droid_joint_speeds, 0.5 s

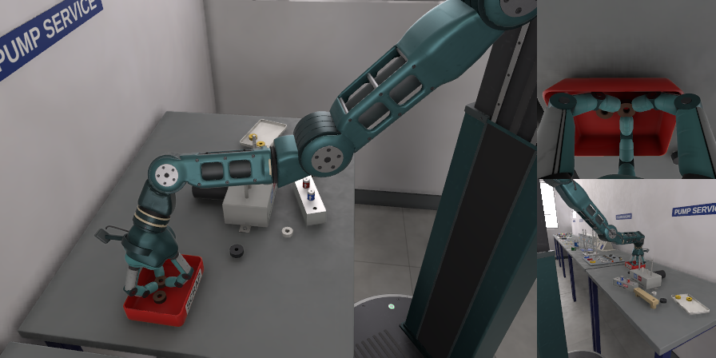R joints 21 38 52 30 -63 128, 614 -147 8, 0 0 -100, -92 -40 0, 18, tips 0 -18 135, 15 9 136, -15 9 136. Torso joints 704. Base. Camera 643 434 687, -33 -71 -62, -90 44 -3

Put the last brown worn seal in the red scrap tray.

[0.00, 0.00, 0.00, 0.00, 0.00, 0.00, 0.83, 0.000, -0.020, 0.008, 0.031, 0.010, 0.017, -0.030, 0.010, 0.017, 0.000, 0.000, 0.000, 0.000]
